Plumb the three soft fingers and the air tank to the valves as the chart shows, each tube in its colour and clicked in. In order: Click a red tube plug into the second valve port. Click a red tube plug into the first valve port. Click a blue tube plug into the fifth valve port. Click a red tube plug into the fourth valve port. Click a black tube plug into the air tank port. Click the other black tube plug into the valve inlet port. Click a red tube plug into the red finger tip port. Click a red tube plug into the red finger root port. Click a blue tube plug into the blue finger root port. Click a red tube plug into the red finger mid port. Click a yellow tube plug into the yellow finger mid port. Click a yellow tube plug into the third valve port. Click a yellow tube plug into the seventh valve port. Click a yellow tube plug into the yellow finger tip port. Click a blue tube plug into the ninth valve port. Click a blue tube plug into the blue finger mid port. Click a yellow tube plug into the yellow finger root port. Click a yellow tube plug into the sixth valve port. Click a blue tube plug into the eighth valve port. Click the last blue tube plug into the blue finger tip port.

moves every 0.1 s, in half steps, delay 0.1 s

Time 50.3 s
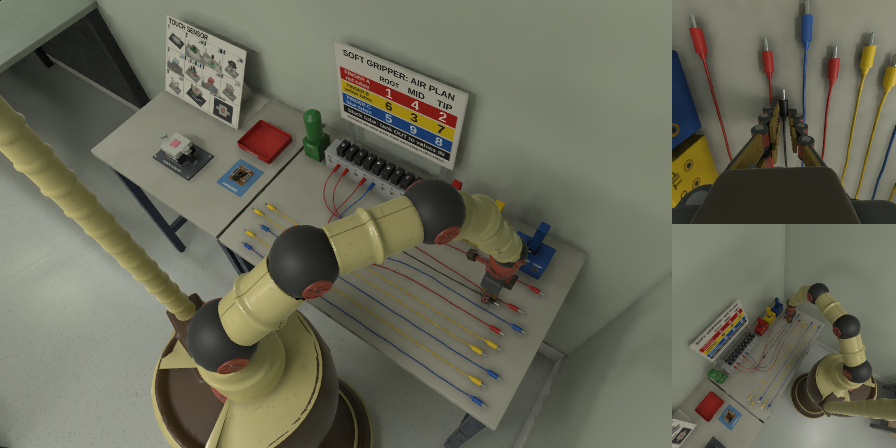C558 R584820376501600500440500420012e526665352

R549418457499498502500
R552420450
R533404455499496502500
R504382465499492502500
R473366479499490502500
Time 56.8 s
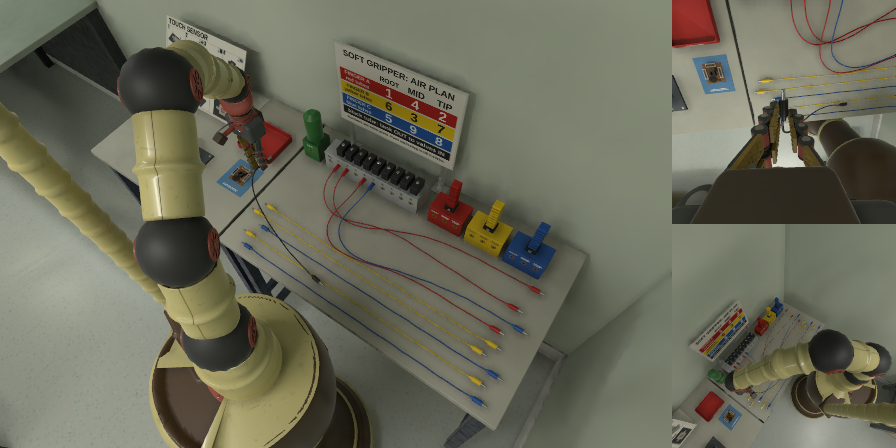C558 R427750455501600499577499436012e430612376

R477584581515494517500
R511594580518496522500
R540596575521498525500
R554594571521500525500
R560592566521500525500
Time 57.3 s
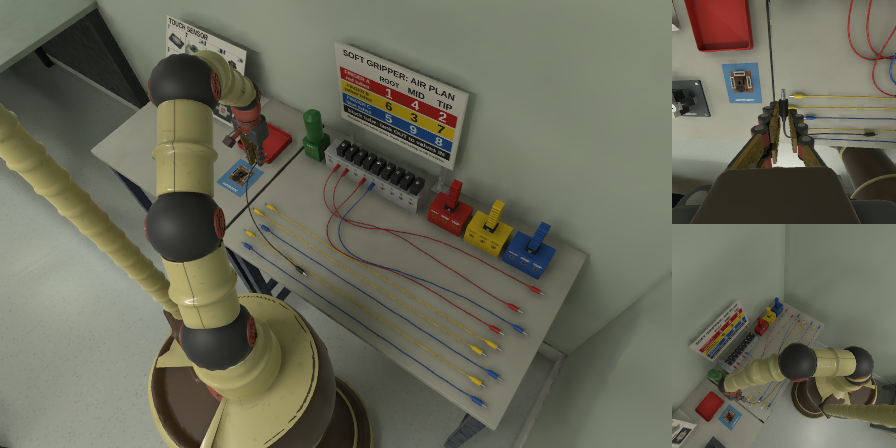C558 R422772476487599509579516441012e432630394

R562592564521502525500
R563592565521502525500
R563590565521500525500
R560582563518500519500
R554572558514502514500
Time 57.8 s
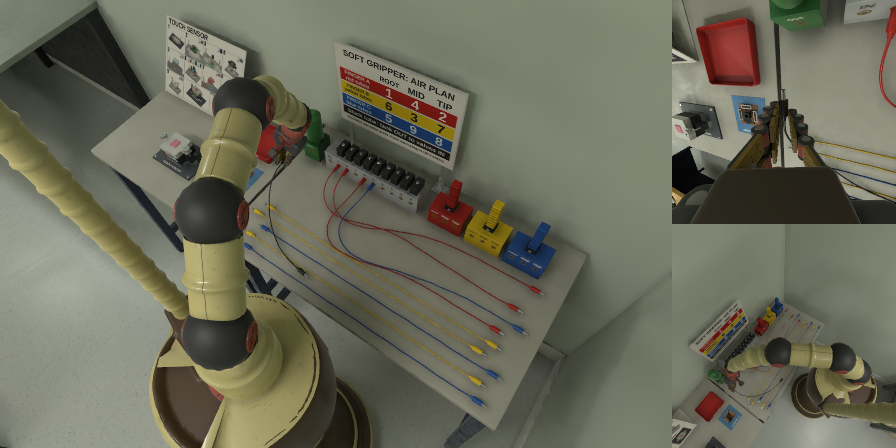C558 R437796493467591524573541446012e448655406

R544556550509502507500
R537542540
R526526528504502501500
R518514516
R509504505
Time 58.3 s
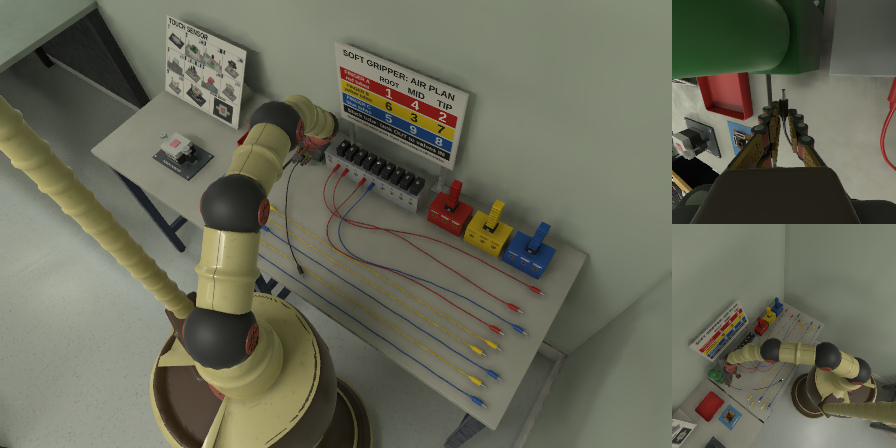C558 R448811505460587529570549449012e457675412

hold
hold
hold
hold
hold
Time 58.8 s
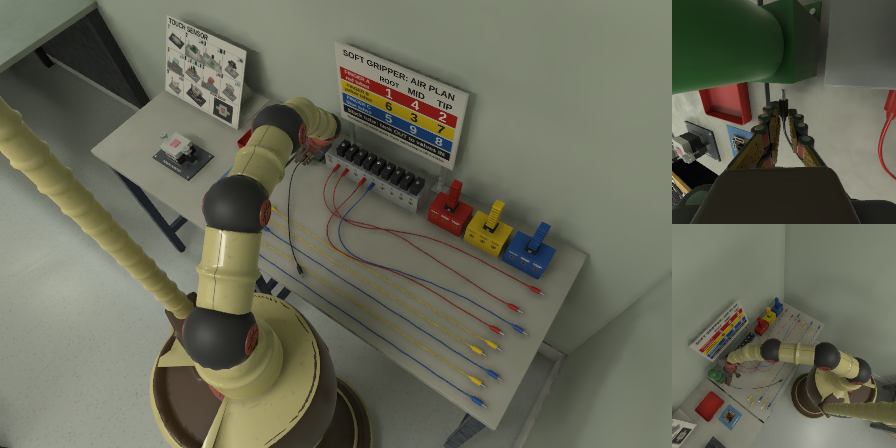C558 R449812506461587530570550449012e457677412

hold
R501494496
hold
hold
hold
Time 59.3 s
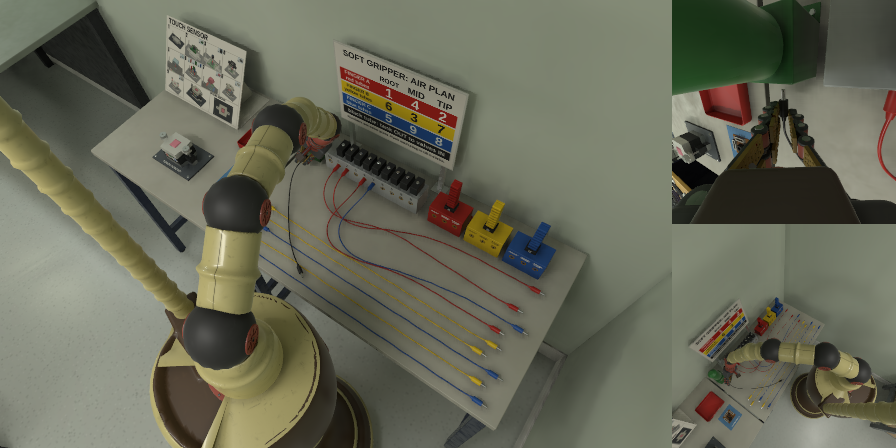C558 R449812506461587530570550449012e458677412

R500496497
hold
hold
R502494504
R505494509
R506494512
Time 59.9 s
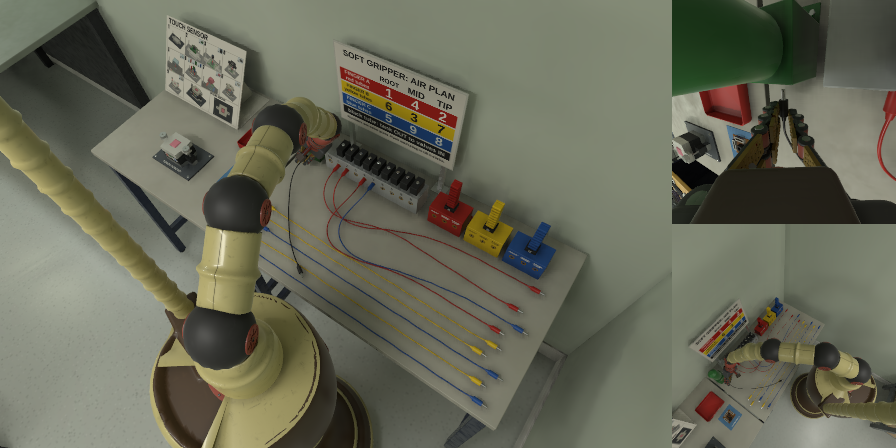C558 R449812507461587530570550449012e458677412

R507496511500500500500
R508496509
R511496509
R511494511
R513492513
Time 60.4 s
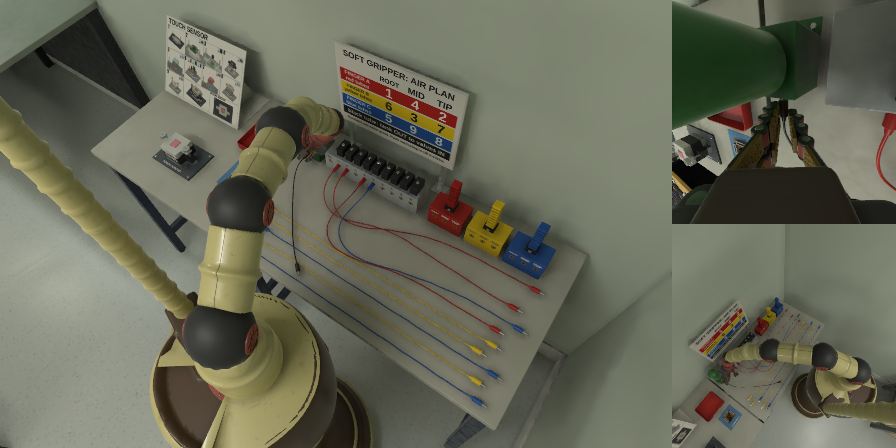C558 R451812510460587530570550449012e459680414

R514492514
R515492517
R513492516
hold
R506492502
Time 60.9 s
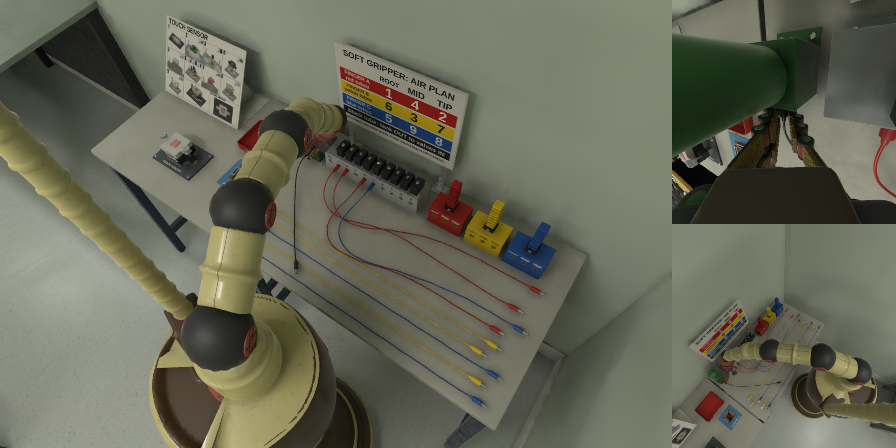C558 R453812512460587529570549449012e460683415

R502494497
R501494496
hold
hold
hold
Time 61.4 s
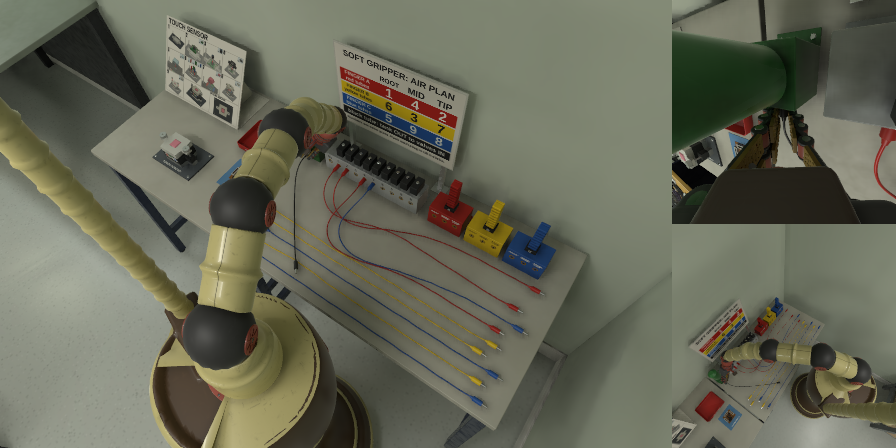C558 R453812512460587530570550449012e460682414

R499494494500500500500
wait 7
R498494496500500500515
R498494496500500500510
hold
hold
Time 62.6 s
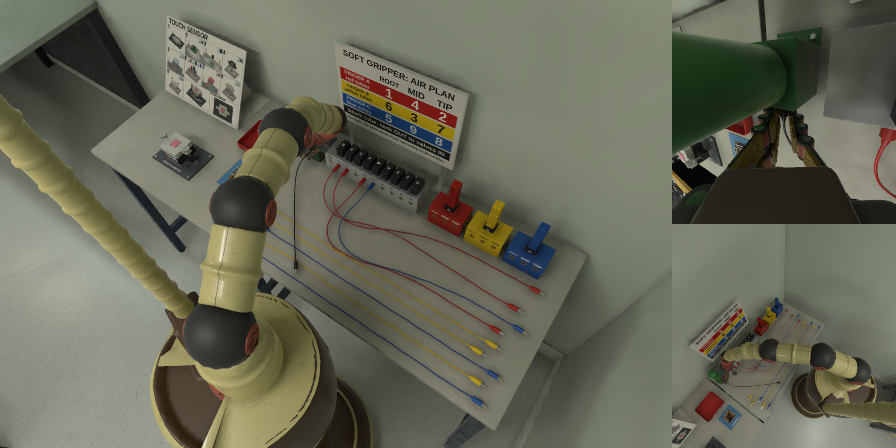C558 R453812512460587530570550449012e459681414

hold
hold
hold
hold
hold
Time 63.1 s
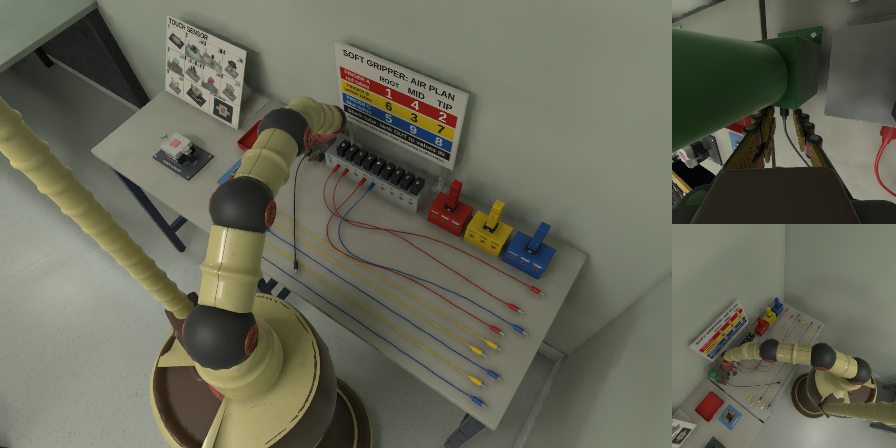C558 R452812512460587530570550449027e459681414

hold
R501492493
R506482489
R509468482501504498500
R506454464500512497500
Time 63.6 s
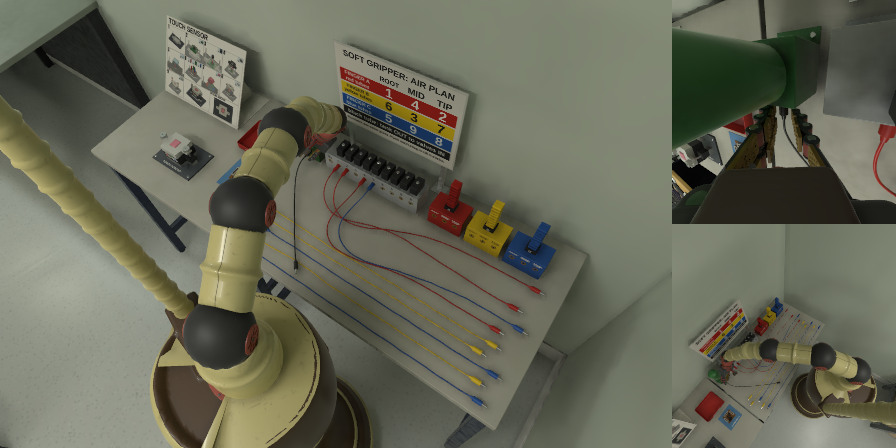C558 R453811511460587530570550449022e460680414

R497452449497518498500
R495466461
R496486482498504499500
hold
hold
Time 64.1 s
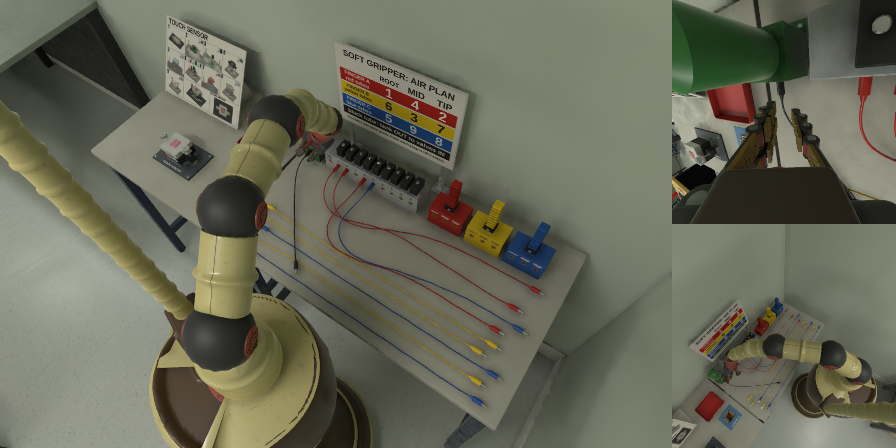C558 R453803503465588533566548442022e458667409

R500496500
hold
hold
hold
hold
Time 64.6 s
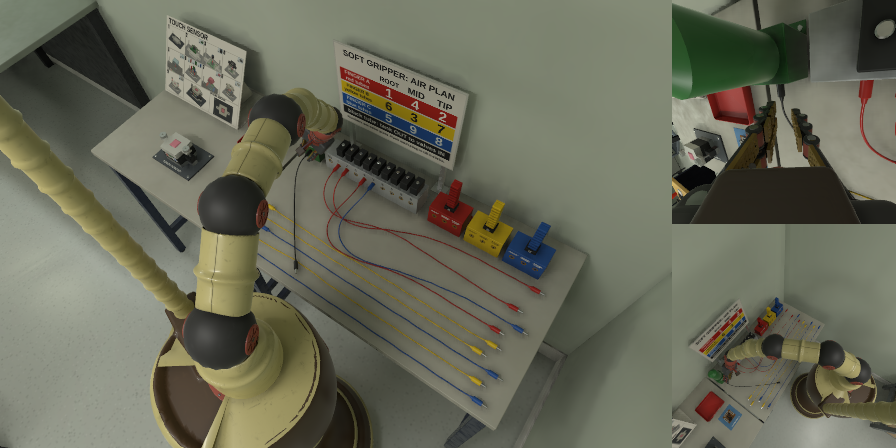C558 R453803504465588532566548442022e458667409

hold
R497496490500504500505
R490490461495526496500
R481486427492550494500
R479488404489566491500
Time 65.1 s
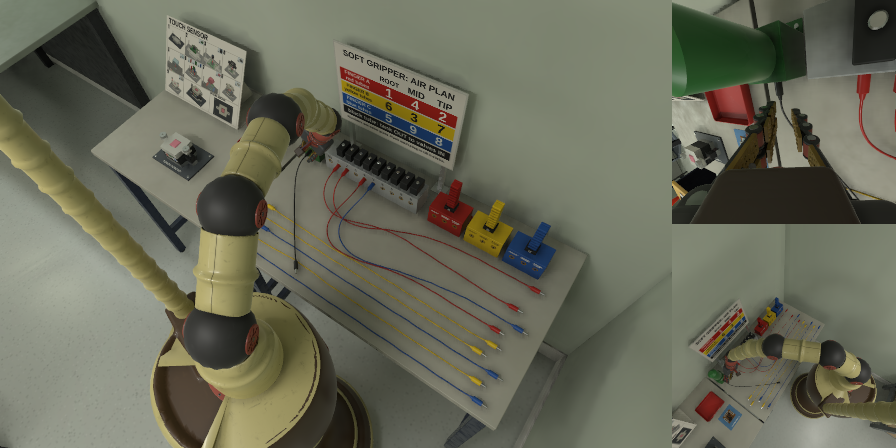C558 R453804502467589533562547437022e457664408

R484496398486572492500
R488502402485574493500
R492506404482574496500
R494508404481574498500
R493508403482574501500
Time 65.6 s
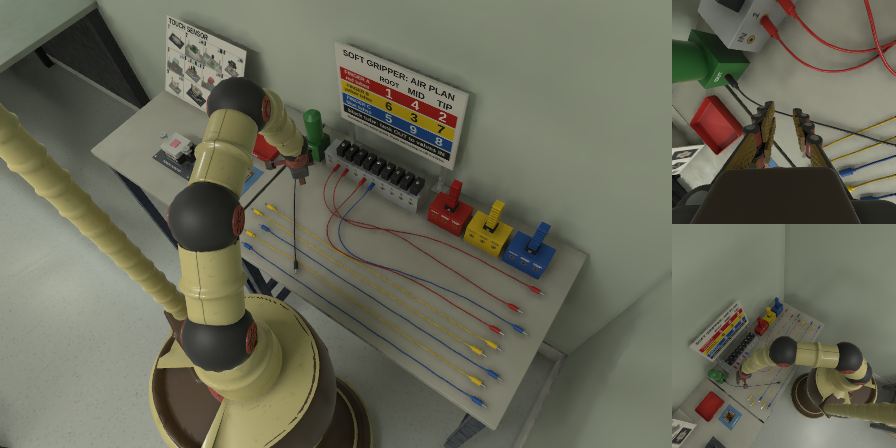C558 R449803476497594533509534406027e444643404

R492508394480578502500
R492510381479582504500e467478520
R490510377481582505500
R488514363477592510500
R485498348476604514500
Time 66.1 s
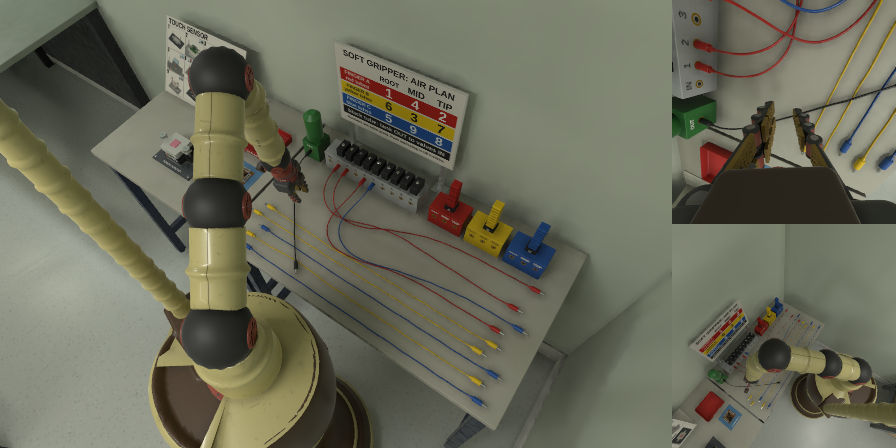C558 R448805461508597523466524409027e439638409

R481506340476610517500
R479510346481606518500
R482512371486588517500
R490516400493562512500
R493520418495546509500
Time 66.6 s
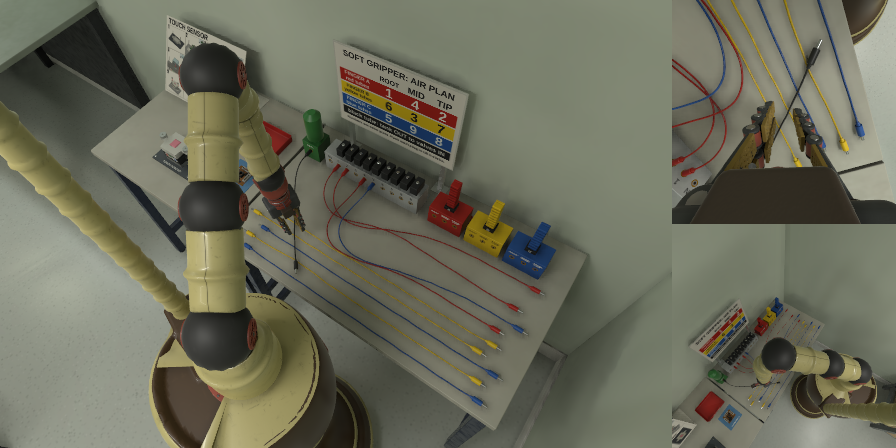C558 R444805431506600503410506457027e438634406

R493520428497534508500
R493518441498524506500
R493514454500514503500
R495510468502508501500
R496504482
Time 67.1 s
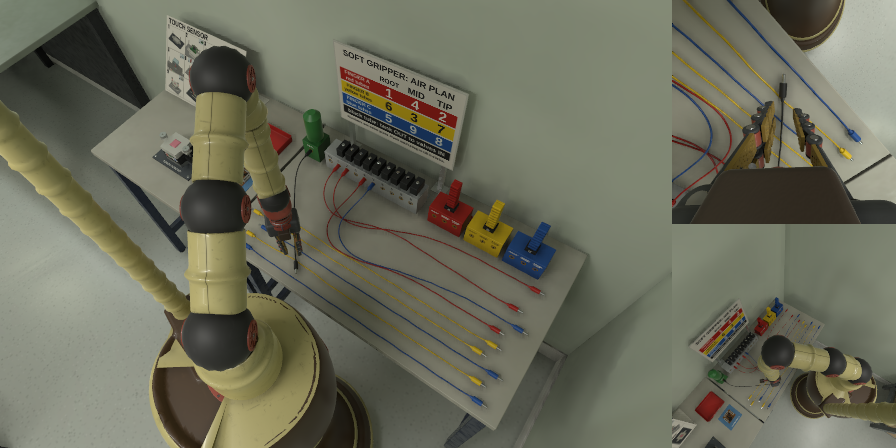C558 R442810416499600499401499484027e441636406

R499500489500502500500
Re497506498
Re497506498
hold
hold
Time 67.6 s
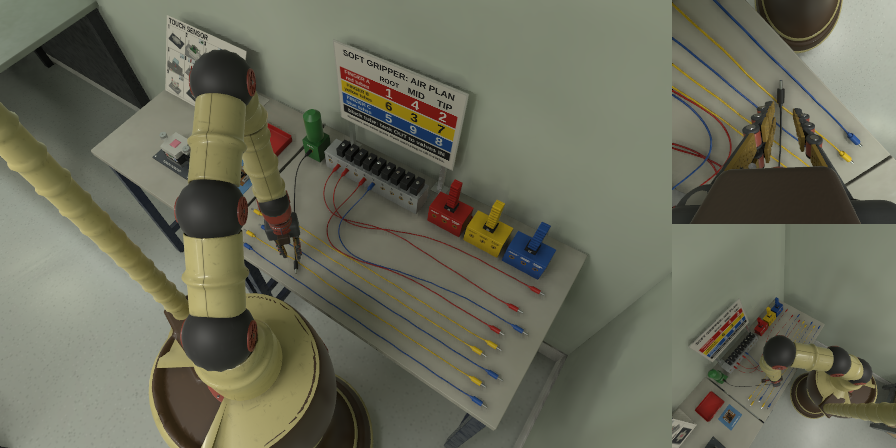C558 R442810414499600499401499486027e441637405

R503512490501502498500
R507526488
R510536485501502498500
R507540488
R505540491501502498500
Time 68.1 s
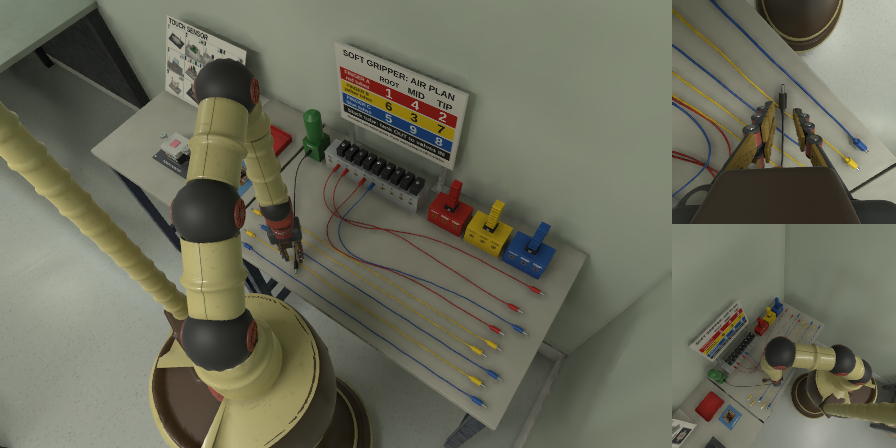C558 R443815413499600500401499487027e442642404

R502530494
R501514496
R498508496501500498472
hold
hold
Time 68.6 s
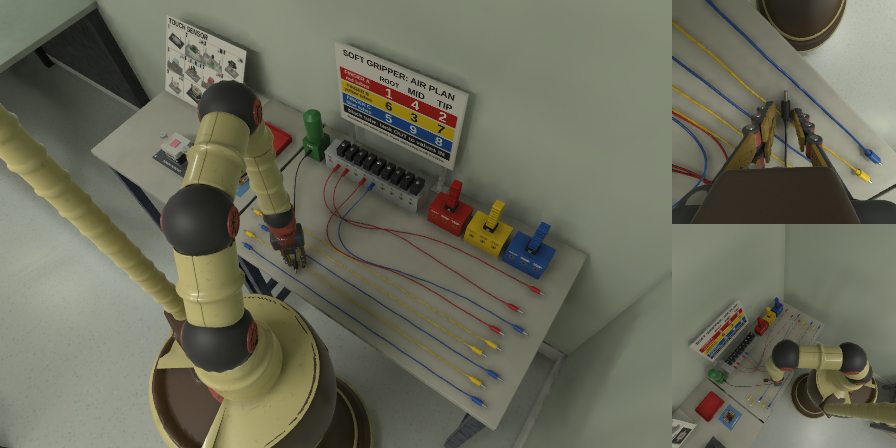C558 R444821412500600500401500488027e442648399

hold
hold
hold
hold
hold
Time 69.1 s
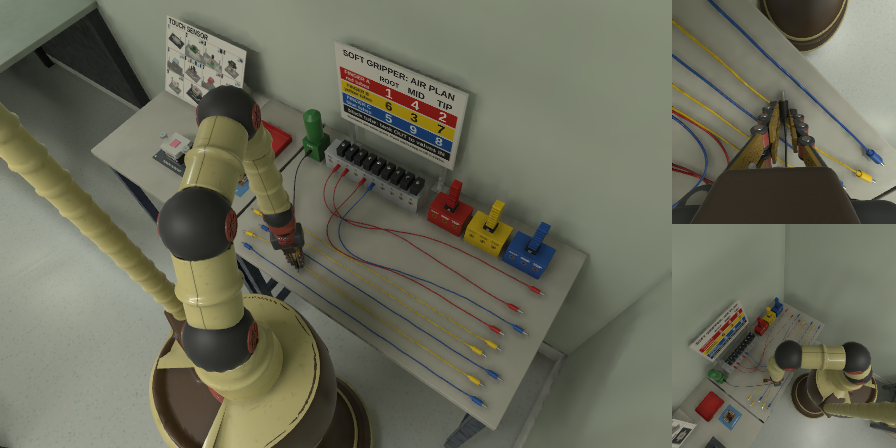C558 R444821412501600499401501488013e441649397

hold
hold
R496506492
hold
hold
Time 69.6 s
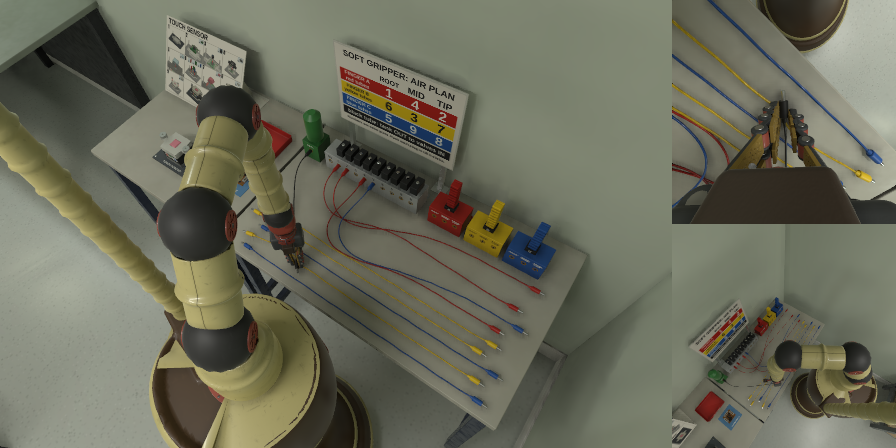C558 R444821412501600500401501488012e441649397

hold
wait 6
R495506491
hold
hold
hold
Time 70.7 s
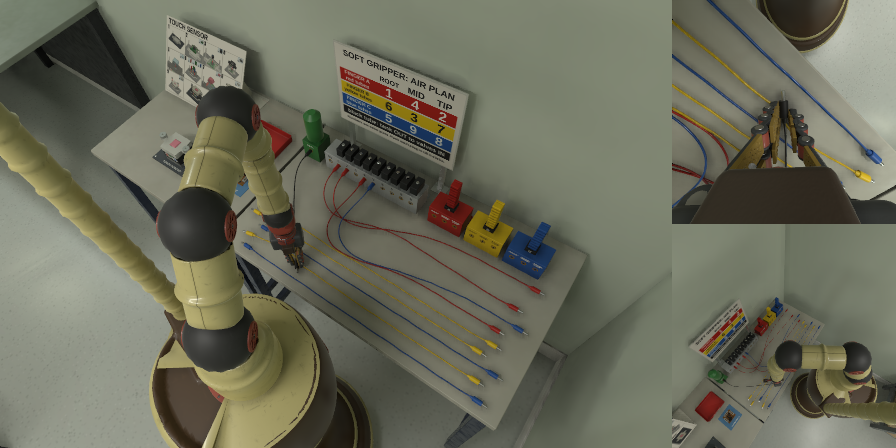C558 R444821412501600500401501488012e441649396

hold
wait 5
R496506489499500502500
hold
hold
hold
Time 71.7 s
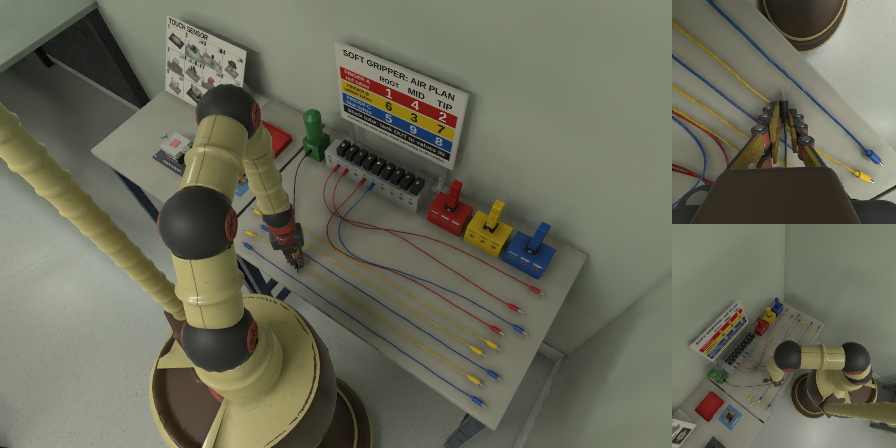C558 R444821412501600499401501488012e441648398

hold
hold
R497504490
R497492490
R497476490499498502500
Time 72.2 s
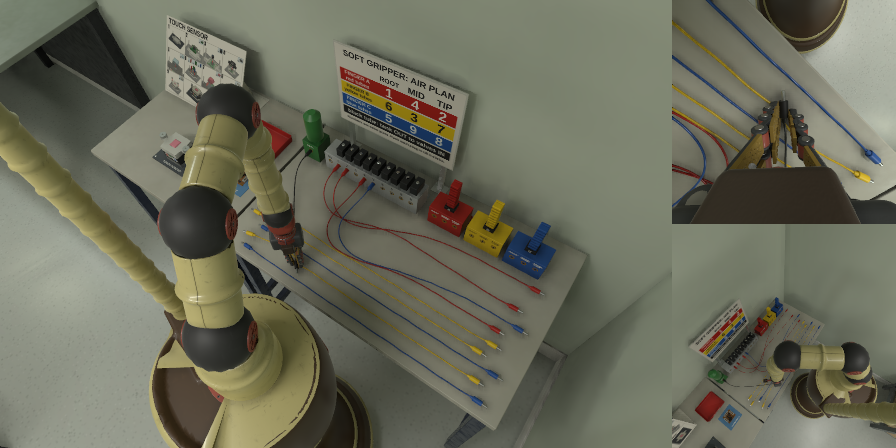C558 R444821412501600499401501488012e441648398

R500454497500486500500
R502440504500472500500
R503450510500448500500
R504470514500430500500
R505484519500422500500
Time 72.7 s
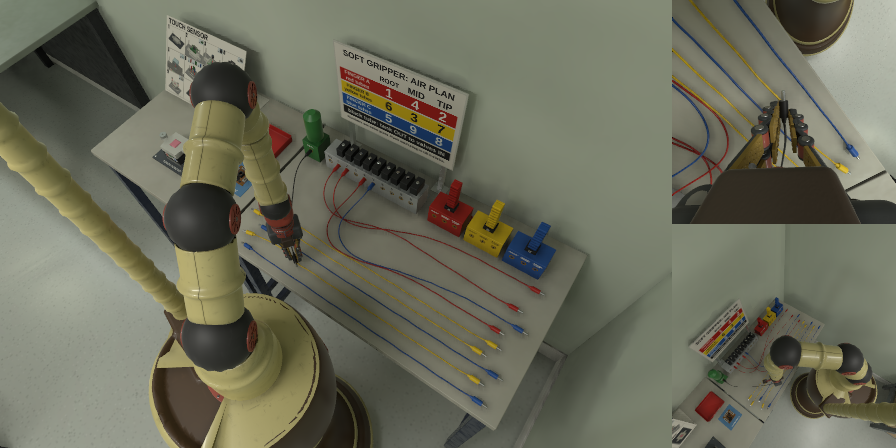C558 R444811413500600500405500468012e442638401

R504486518500424500500
R502484517500424500500
R504482518500418500500
R505482519499412502500
R505482519497410500500e505496497
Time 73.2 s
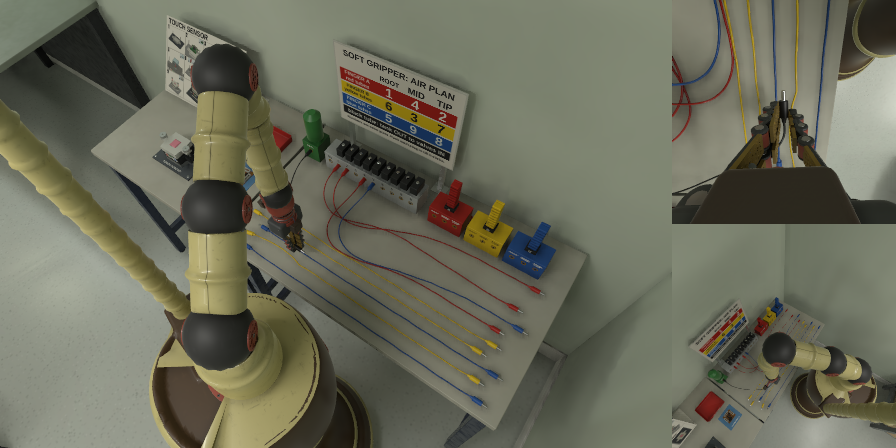C558 R445807419501600500448500415012e443634405

R505480527499412502500
R501480524496404502500
R507466556498398503500
R511482580496410505500
R518492609495434506500
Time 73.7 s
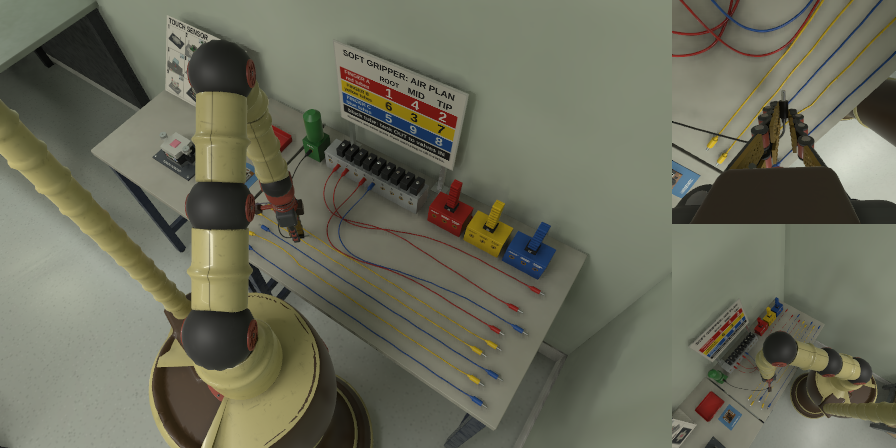C558 R447804427503600500519499402012e442632405

R523498625497452508500e522546520
R524502631497460510500
R522502627497462513500e527570511
R521494631499462514500
R522498624495462516500e534592509
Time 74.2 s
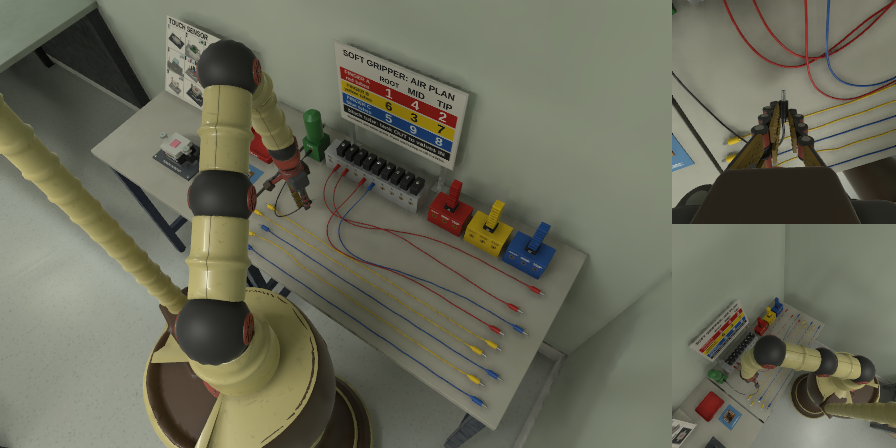C558 R453804458508600500560495421012e443639413

R523500623495466519500
R527514605493474522500e543616506
R529516589496482525500e549616503
R536532580495486526500e556634503
R539534579e559640506
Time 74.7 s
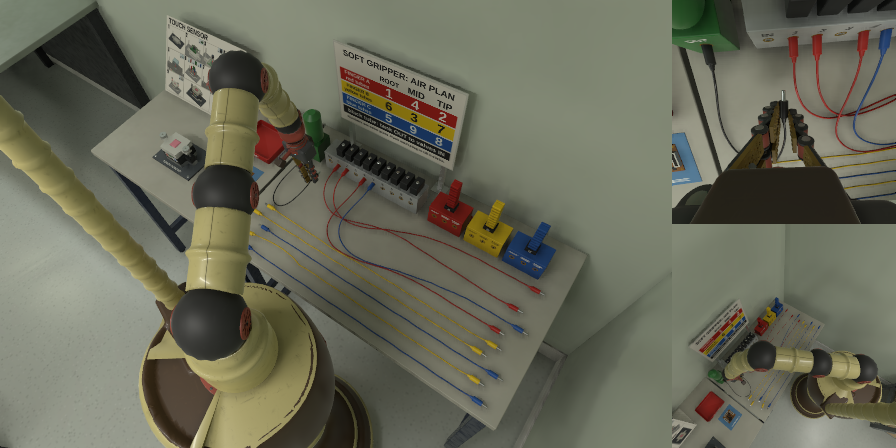C558 R458806482512599501577491437012e443650420

R538532571e559632503
R540536572e560640504
Re562644506
Re562644506
Re562644506
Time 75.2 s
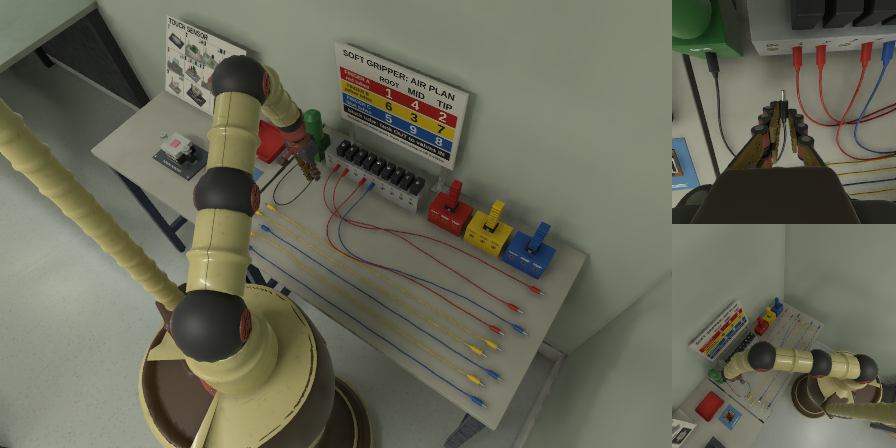C558 R459807484513599502578491438012e443652420

Re562642506
R500496497500500500500
hold
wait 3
R496492482501502493500
R493488464500504487500
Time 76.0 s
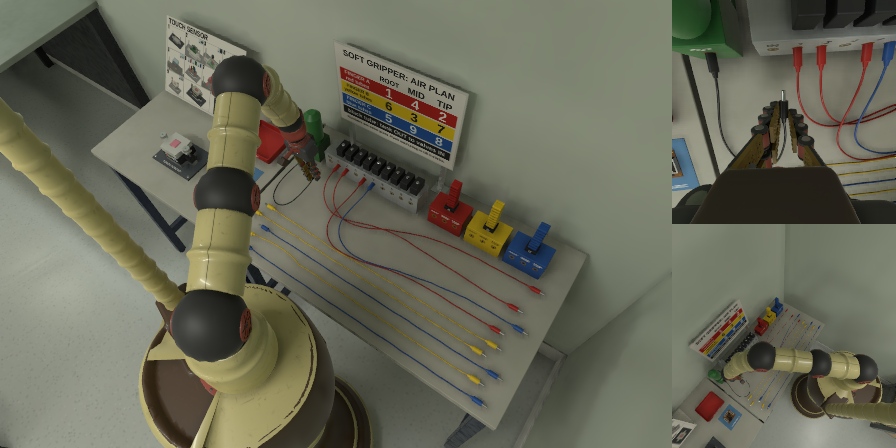C558 R459807484513599502578491438012e443652420

R486482438499506489500
R480478415499510494500
R478476401500510500500
R478474399499510502500
R478476399498510503500
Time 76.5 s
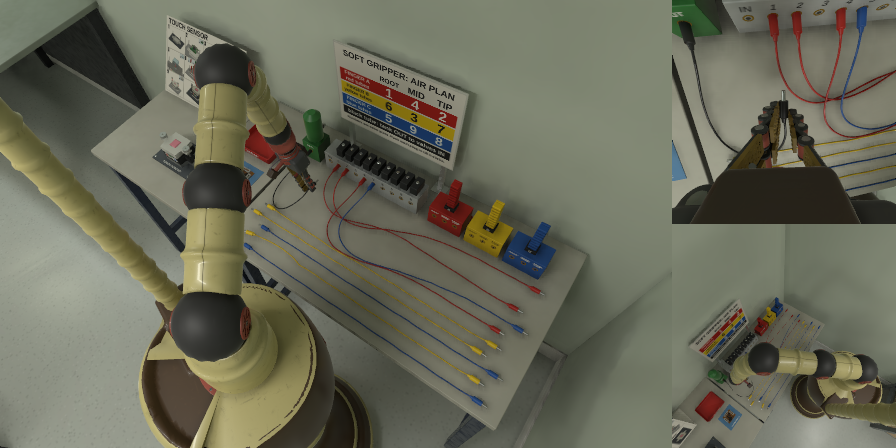C558 R455803468519598501573486433012e438642417

R479476404499510504500
R480480415499508504500
R485482429499508504500
R490488451
R495492468500502503500
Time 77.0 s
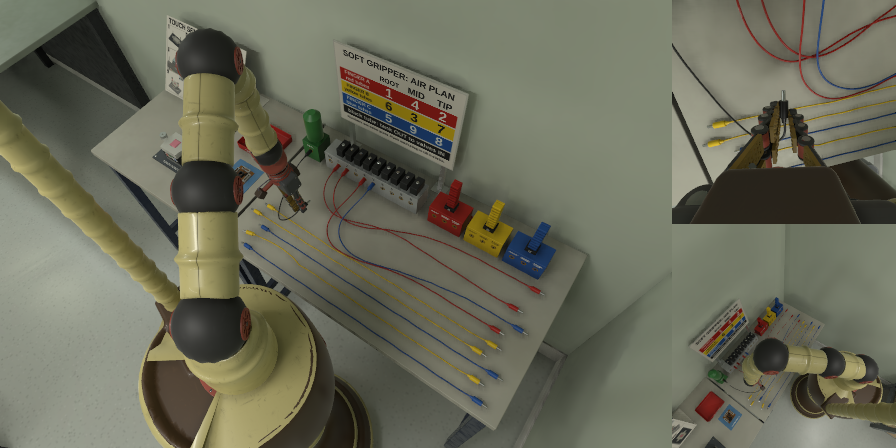C558 R450798446516599500568489428012e436630411

R498496483
R499496492
hold
hold
hold
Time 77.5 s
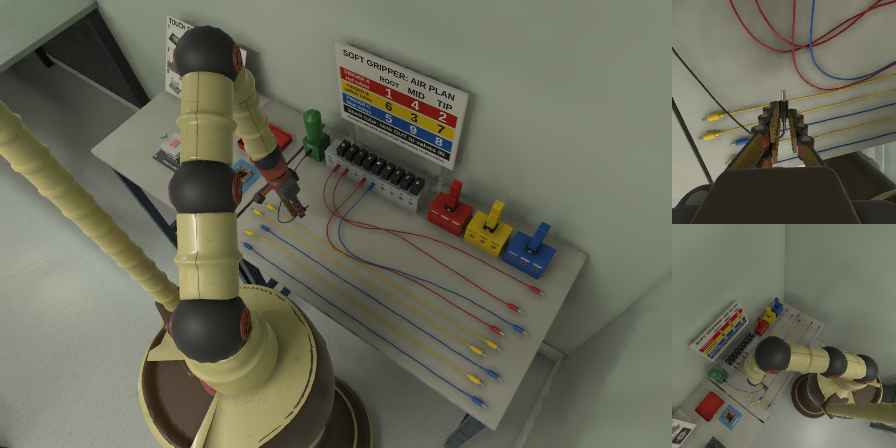C558 R449797442515599500567490427012e437628410

hold
R499498494
hold
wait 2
R501496496503500492500
R501496496507500488500
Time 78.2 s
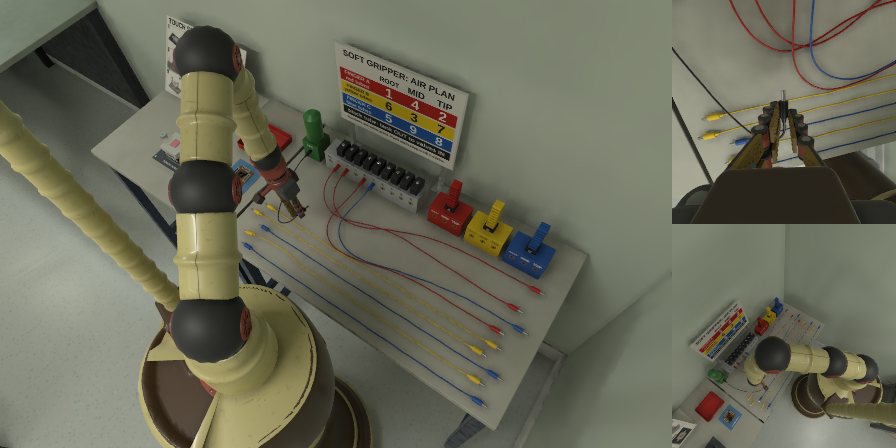C558 R449797442515599500567490427012e436628410

R498496496512498484500
R498498496517498485500
R501498496520498488500
R501496496522498492500
R501496496524498496500
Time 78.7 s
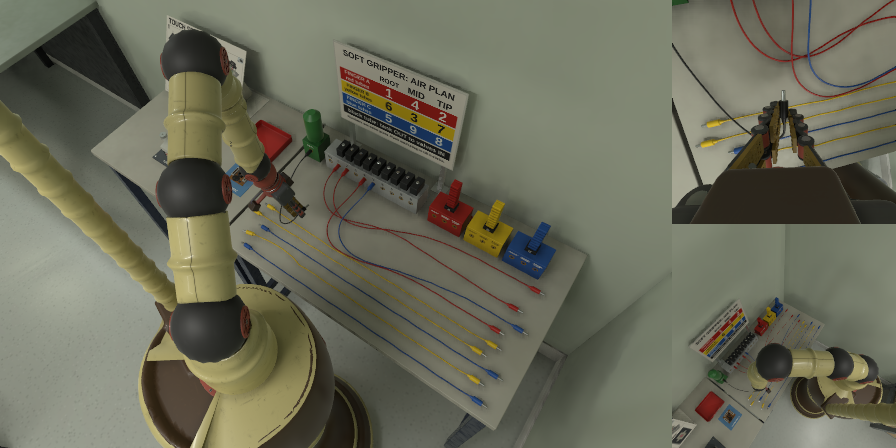C558 R449797442527596511567490427012e431629408

R500496497524496499500e495512481
R498498496523496503500
R497498498519496508500
R498496499516496512500
R500496497512496517500
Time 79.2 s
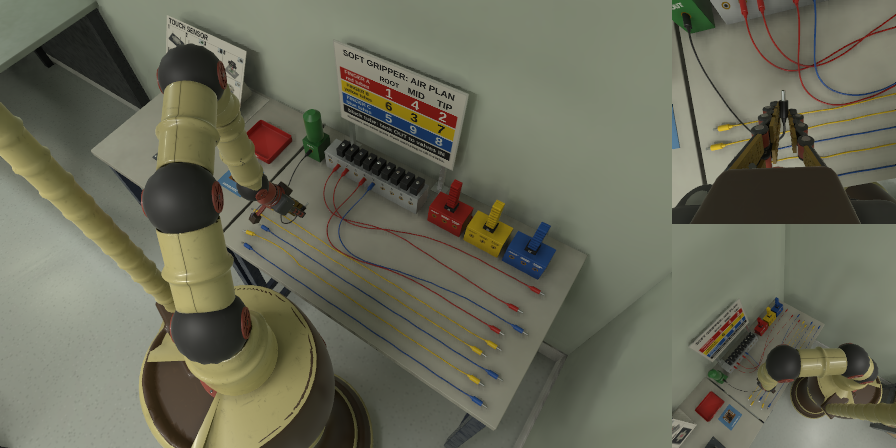C558 R449797443526592530569504428012e431631402

R501496496511496519500
R500496497508496519500
R498496496504496518500
R500496497500496516500
R500496497499498512500
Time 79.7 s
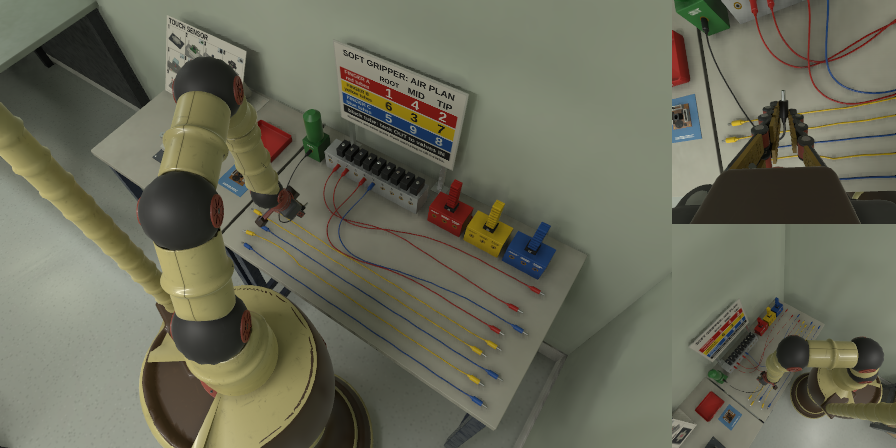C558 R448797443510592538569521431012e440631393

R500496497499498507500
hold
hold
hold
hold
hold
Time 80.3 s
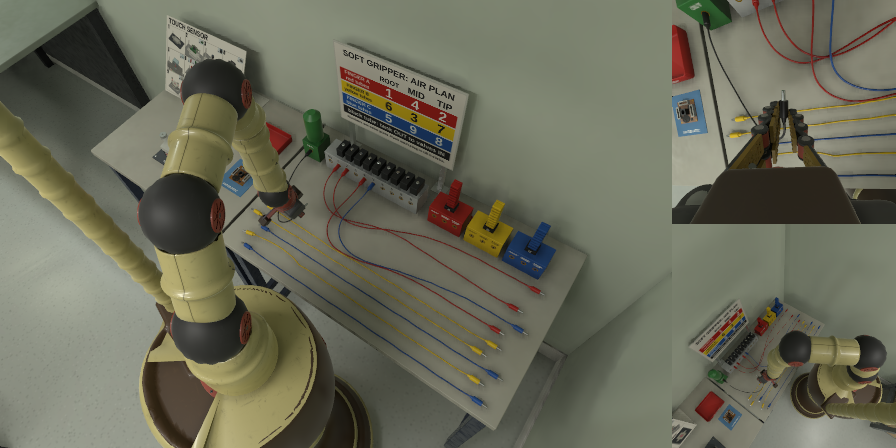C558 R448797443505592538569524432012e442631392

R500496500499500502500
hold
hold
hold
R501498508497502500500e499510502
R506500525494504501500
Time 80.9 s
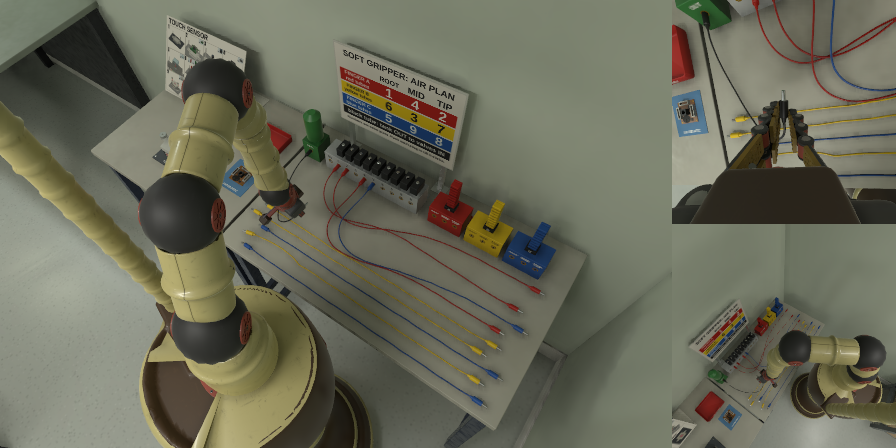C558 R449797443504593537569524432012e442631392

R510504549487500500500
R514504567483492499500
R519508586478488498500
R523510600476486499500
R525508607473484499500
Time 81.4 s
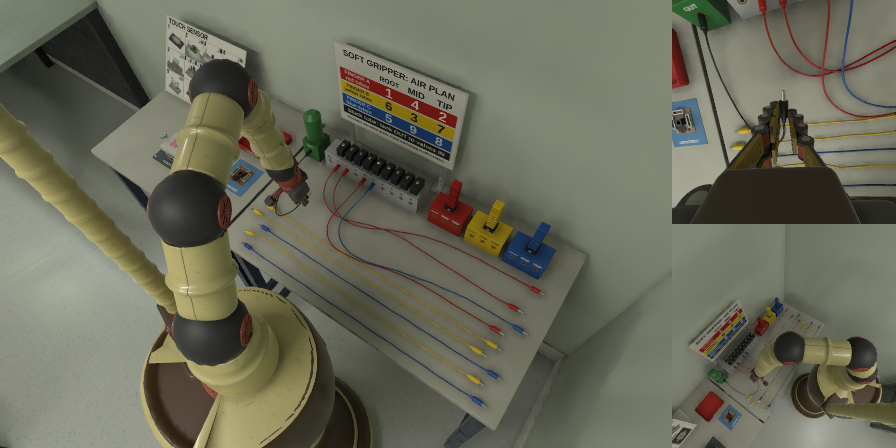C558 R451800457503597526571516432012e444636398

R524508608472484500500
R525512604476486501500
R530520595483488502500
R532528576490492500500
R531530558496496499500
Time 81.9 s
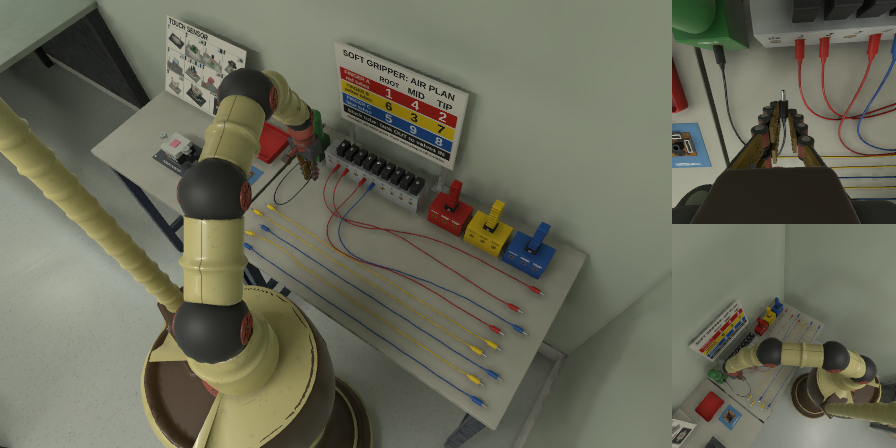C558 R459804485500600502580501440012e448655413

R524526537
R517516521
R509508507
R503500500
hold
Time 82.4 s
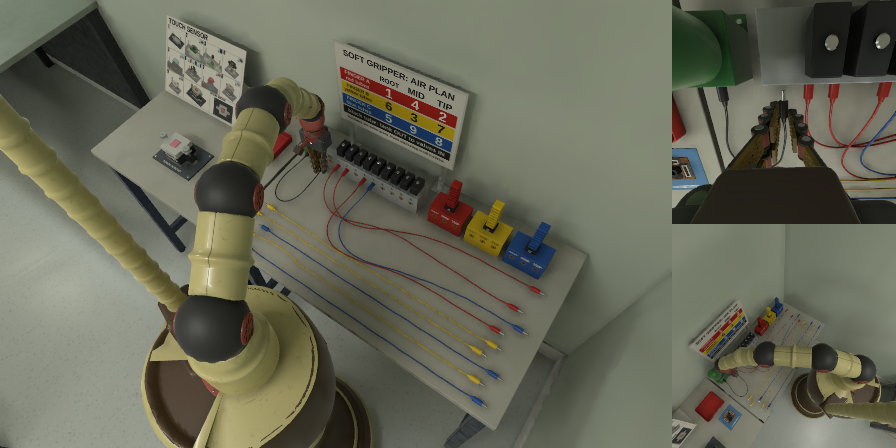C558 R465811495500600500581500441012e451669418

hold
hold
R503498502504500498500
R506498505507498495500
R508498506507498495500
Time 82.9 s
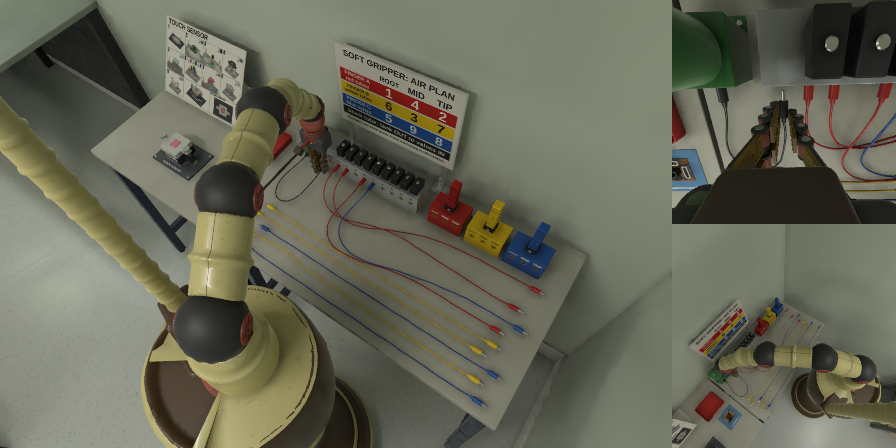C558 R465811495501600501581500441012e451669418

R507496508
R508496509
R510498510
R510496513
R512494514
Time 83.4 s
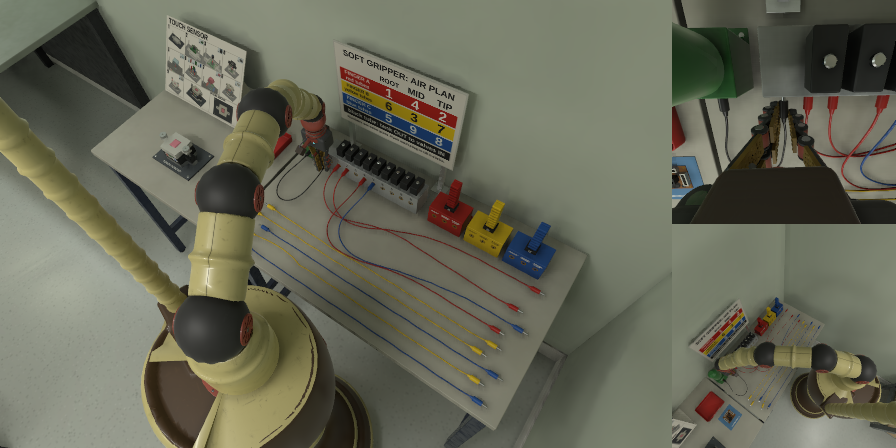C558 R467812498503600503581500442012e451671418

R513494516
R514494518
hold
hold
R503494505
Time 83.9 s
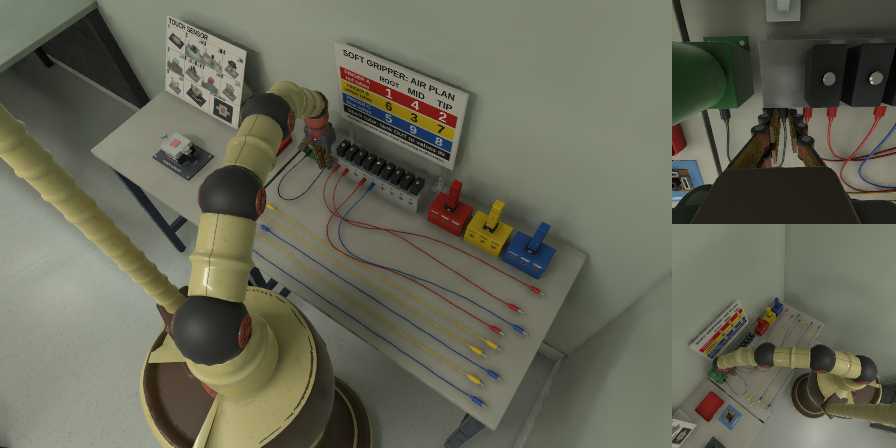C558 R469812500502600502581499442012e452674419

R498494499
hold
R500494497
hold
hold
